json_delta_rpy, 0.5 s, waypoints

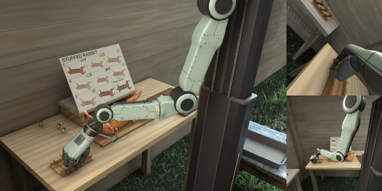R 578 -240 31, 3 -26 -97, 99 11 1, 2, tips 19 40 148, 22 69 150, 8 52 88, -14 49 79. Base. Camera 1033 629 839, -62 -65 -44, -74 67 4

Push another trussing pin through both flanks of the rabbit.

{"arm": {"position": {"x": -0.6, "y": 0.2, "z": 0.4}, "rotation": {"roll": 0.1, "pitch": -0.2, "yaw": 0.2}, "grip": 0.00, "thumb": {"thumb_x": 1.8, "thumb_y": 13.1, "thumb_z": -3.7}, "index": {"index_x": 1.8, "index_y": -9.8, "index_z": -3.5}, "middle": {"middle_x": 0.0, "middle_y": 0.1, "middle_z": -8.0}, "ring": {"ring_x": 0.0, "ring_y": 0.1, "ring_z": -6.7}}, "base": {"forward": 0.2, "left": 0.0, "turn_left": 0.0}}
